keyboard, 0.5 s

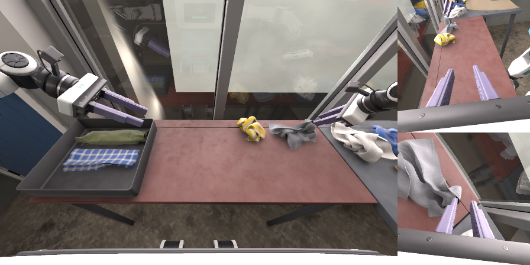R 538 404 429, 0 87 50, 68 -37 64, 30. L -178 273 306, 84 54 1, 2 -1 -100, 44. Base. Head 0 49. Camera 1279, 0 75 66, 100 0 0

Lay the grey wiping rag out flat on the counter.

R> d1 f3 w2 i2 q4 l2 L> d1 s1 i1 e1 l2
